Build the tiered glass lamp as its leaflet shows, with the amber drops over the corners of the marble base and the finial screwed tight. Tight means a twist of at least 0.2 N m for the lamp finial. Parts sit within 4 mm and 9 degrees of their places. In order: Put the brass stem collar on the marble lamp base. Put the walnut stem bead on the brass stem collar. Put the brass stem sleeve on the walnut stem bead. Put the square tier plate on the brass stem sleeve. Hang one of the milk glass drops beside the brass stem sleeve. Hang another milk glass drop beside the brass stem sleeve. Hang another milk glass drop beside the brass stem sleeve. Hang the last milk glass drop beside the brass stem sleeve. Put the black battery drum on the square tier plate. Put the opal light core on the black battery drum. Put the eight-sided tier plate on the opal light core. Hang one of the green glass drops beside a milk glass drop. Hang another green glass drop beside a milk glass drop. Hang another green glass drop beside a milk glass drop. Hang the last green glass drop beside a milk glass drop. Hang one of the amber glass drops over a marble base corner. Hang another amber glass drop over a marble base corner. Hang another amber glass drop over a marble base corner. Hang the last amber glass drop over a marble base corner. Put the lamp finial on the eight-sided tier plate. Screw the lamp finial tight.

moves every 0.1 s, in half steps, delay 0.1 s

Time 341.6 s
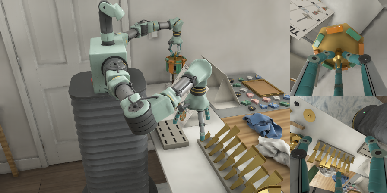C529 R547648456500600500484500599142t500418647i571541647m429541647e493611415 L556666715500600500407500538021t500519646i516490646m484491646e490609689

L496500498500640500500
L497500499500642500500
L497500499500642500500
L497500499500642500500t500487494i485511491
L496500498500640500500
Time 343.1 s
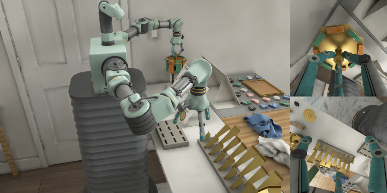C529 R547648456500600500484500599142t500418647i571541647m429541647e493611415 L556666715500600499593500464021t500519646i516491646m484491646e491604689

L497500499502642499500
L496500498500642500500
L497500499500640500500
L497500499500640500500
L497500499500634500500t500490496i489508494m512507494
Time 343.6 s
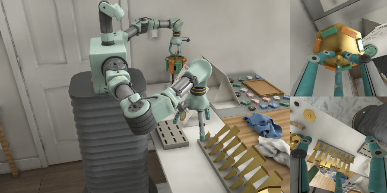C529 R547648456500600500484500599142t500418647i571541647m429541647e493611415 L556666715500600500516500401021t500519646i516491646m484491646e491603689

L496496498500596500500t500497498i496503498m504502498
L497494499500544500500t500501500i501500500m499500500
L496494498500472500500t500502500i502499500m498499500
L496494498500414500500t500503500i503498500m498498500
L496498498500378500500t500503500i503498500m497498500
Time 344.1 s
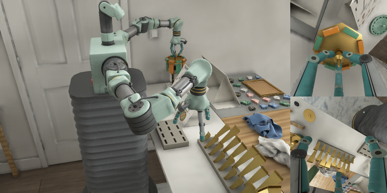C529 R547648456500600500484500599142t500418647i571541647m429541647e493611415 L557665715500600500476500403026t500521647i518490646m482490646e491602689

L496502498500366500500
L497502499500364500500
L497502499500364500500t500501500m499499500
L497502499500362500500
L497502499500362500500i501500500
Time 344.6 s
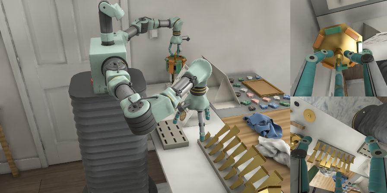C529 R547648456500600500484500599142t500418647i571541647m429541647e493611415 L556665715500600500575500433032t500524647i521488647m479488646e491604689

L496502498500362500500m499500500
L497500499500364500500
L496500498500364500500
L499500498502364499500
L497502499500362500500
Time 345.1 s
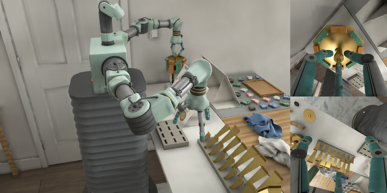C529 R547648456500600500484500599142t500418647i571541647m429541647e493611415 L556665715500600500598500518033t500525647i522488647m478488646e490605689

L497502499500362500500
L497502499500362500500
L496502498500364500500
L496502498500364500500
L496502498500364500500
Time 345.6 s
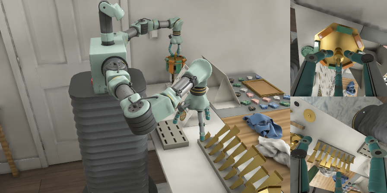C529 R547648456500600500484500599142t500418647i571541647m429541647e493611415 L556665715500600500537500593033t500525647i522488647m478488646e490607689

L497500499500362500500
L497500499500362500500
L497502499500362500500
L497502499500364500500
L497502499500364500500
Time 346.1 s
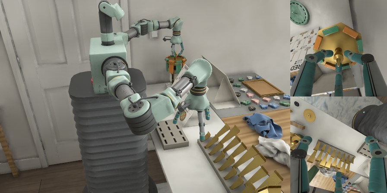C529 R547648456500600500484500599142t500418647i571541647m429541647e493611415 L556665715500600500441500581033t500525647i522488647m478488646e490608689

L497500499500364500500
L496502498500364500500
L498502497500362500500t500496500i496502500m503502500
L497502499500362500500t500495500m504502500
L497502499500370500500t500495500i496502500m504502500e506498494
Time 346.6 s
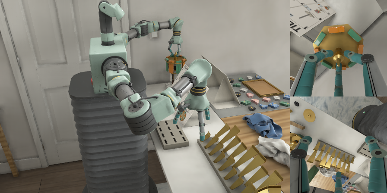C529 R547648456500600500484500599142t500418647i571541647m429541647e493611415 L556665715500600500400500493030t500523647i520489647m479489646e491610689

L497500499500408500500t500495500i495502500m504502500
Lt500497500i498501500m504502500
Lt500499500m501500500
Lt500494497i493504496m506504497
Lt500489494i486507492m512508493
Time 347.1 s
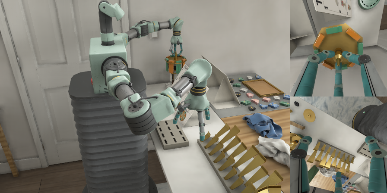C529 R547648456500600500484500599142t500418647i571541647m429541647e493611415 L556665715499600500416499445024t500520648i518490647m483490647e491610689

Lt500485493i482509490m516510491
Li483509491
L497500499499506498500
L497500499499544498500t500487494
L497500499500586500500
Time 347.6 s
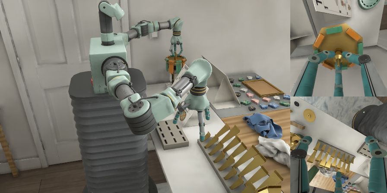C529 R547648456500600500484500599142t500418647i571541647m429541647e493611415 L556665715499600500415499447021t500518646i516491646m484491646e491610689

L497500499502620499500
L499500498502632499500t500489495i487508493m513507493
L497500499500636500500t500490495i489507494m512506494
L497500499500636500500t500489495i487508493m513507493
L497500499500638500500t500487494i486509492m515508492
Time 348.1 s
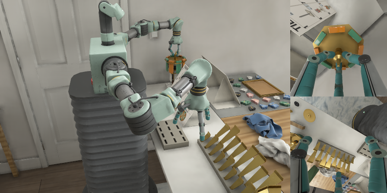C529 R547648456500600500484500599142t500418647i571541647m429541647e493611415 L556665715499600500405499531021t500518646i516490646m483491646e491608689

L499500498500636500500i485510492m516508492
L499500498500636500500
L498500497500636500500
L496500498500638500500
L496500498500638500500
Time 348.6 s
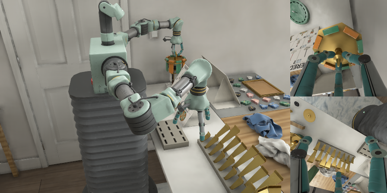C529 R547648456500600500484500599142t500418647i571541647m429541647e493611415 L556665715500600500475499597021t500518646i516491646m484491646e490607689

L496500498500636500500
L496500498500636500500
L496500498500636500500
L496500498500636500500
L496500498500636500500
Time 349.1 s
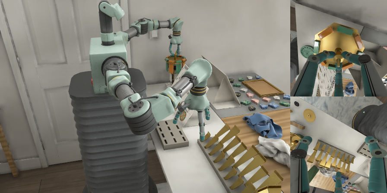C529 R547648456500600500484500599142t500418647i571541647m429541647e493611415 L557665715500600500569500573021t500518646i516491646m484491646e490605689

L497500499500636500500
L496500498500636500500
L496500498500636500500
L496500498500636500500
L497500499500636500500
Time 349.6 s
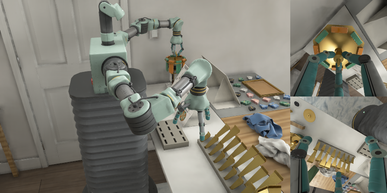C529 R547648456500600500484500599142t500418647i571541647m429541647e493611415 L557665715500600500598500481021t500518646i516491646m484491646e490604689

L497500499500636500500
L497500499500638500500
L497500499500638500500
L497500499500636500500
L497500499500636500500i486511492
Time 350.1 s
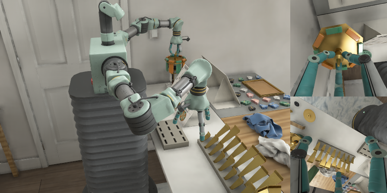C529 R547648456500600500484500599142t500418647i571541647m429541647e493611415 L556665715500600500527500404021t500518646i516491646m483491646e491603689

L497500499500628500500t500490496i489508494m512506494
L497500499500592500500t500497498i496503498m504502498
Lt500501500i500499500m499500500
L497500499500516500500t500502500i502499500m498499500
Lt500503500i503498500m498498500
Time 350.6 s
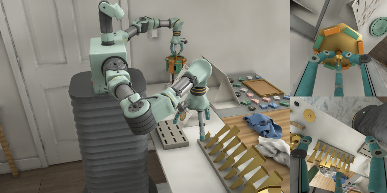C529 R547648456500600500484500599142t500418647i571541647m429541647e493611415 L557665715500600500468500405024t500520647i517490646m482491646e491602688

Lt500503500i504498500m497497500
hold
Lt500502500
L496502498500492500500
L496502498500456500500t500501500
